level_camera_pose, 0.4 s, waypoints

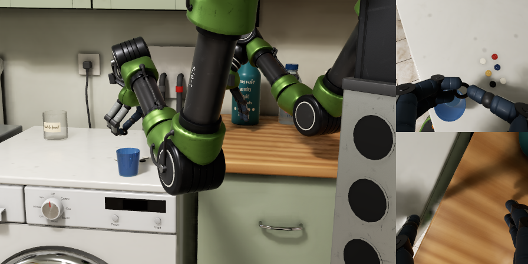R 75 305 1483, -2 100 5, 90 0 44, 126, tips 0 -75 146, 12 74 147, -12 74 147. L -191 303 1294, -37 89 26, 54 -1 84, 11, tips 0 15 129, 12 -9 128, -12 -17 131. Camera 406, 0 23 97, 100 -1 0
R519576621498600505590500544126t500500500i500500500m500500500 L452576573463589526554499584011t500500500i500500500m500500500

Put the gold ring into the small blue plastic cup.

L457581565457585530557500582000t500495497m500510494
